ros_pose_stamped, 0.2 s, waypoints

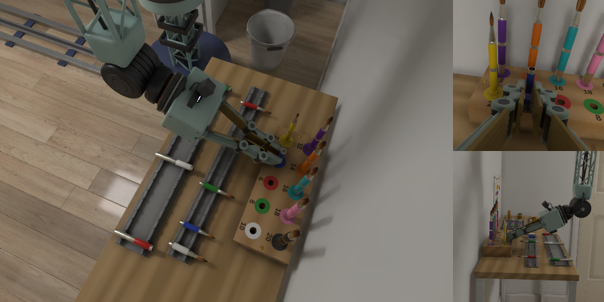R 630 599 872, 2 91 -42, 100 -2 0, 10. Camera 882 596 1427, -36 -15 -92, -37 93 -1
pose: {position: {x: 0.6304, y: 0.5994, z: 0.8722}, orientation: {x: -0.602, y: -0.591, z: -0.383, w: 0.377}}
gripper: {position: 0.0099}

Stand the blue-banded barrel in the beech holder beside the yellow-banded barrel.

pose: {position: {x: 0.6302, y: 0.5996, z: 0.8703}, orientation: {x: -0.603, y: -0.590, z: -0.383, w: 0.375}}
gripper: {position: 0.0000}
